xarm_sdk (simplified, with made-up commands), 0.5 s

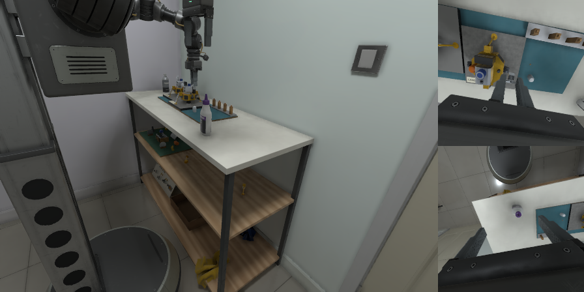R 380 -75 1160, 0 0 -100, 0 100 0, 110. L 589 304 962, 1 0 -100, -12 -99 0, 21. Camera -13 -721 1146, 55 71 -43, 80 -60 4
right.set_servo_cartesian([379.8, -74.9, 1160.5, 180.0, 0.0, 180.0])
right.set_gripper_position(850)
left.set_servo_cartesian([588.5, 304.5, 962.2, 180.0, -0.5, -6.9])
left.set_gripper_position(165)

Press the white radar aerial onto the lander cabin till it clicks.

right.set_servo_cartesian([379.9, -74.6, 1160.5, 180.0, 0.0, 179.9])
left.set_servo_cartesian([567.5, 367.1, 990.1, 180.1, 0.0, -3.4])
left.set_gripper_position(88)
